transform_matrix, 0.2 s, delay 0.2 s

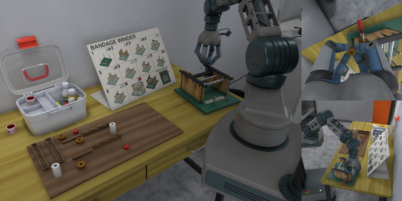R 400 -523 133, 0 0 -100, 2 100 0, 23, tips 0 -21 157, 21 0 156, 0 21 156, -21 0 156. Base. Camera 32 637 624, 44 -73 -52, -86 -52 0
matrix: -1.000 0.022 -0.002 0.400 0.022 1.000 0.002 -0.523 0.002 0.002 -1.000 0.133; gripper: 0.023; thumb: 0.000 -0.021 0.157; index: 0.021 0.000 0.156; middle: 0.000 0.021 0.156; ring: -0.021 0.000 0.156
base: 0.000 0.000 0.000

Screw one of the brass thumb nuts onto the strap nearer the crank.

matrix: -0.657 0.754 0.000 0.400 0.754 0.657 0.001 -0.523 0.001 0.001 -1.000 0.133; gripper: 0.008; thumb: 0.000 -0.016 0.155; index: 0.014 0.000 0.153; middle: 0.000 0.015 0.153; ring: -0.014 0.000 0.153
